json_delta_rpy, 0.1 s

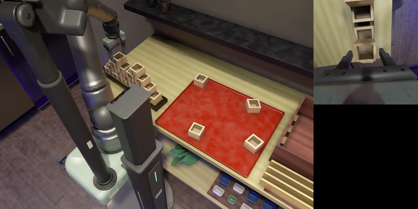R 341 -358 975, 0 0 -100, 9 100 0, 74. Base. Camera -509 296 1795, 44 -47 -76, -78 -62 -7

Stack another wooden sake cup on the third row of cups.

{"arm": {"position": {"x": -10.6, "y": -6.5, "z": 12.5}, "rotation": {"roll": 0.4, "pitch": -0.3, "yaw": 0.5}}}
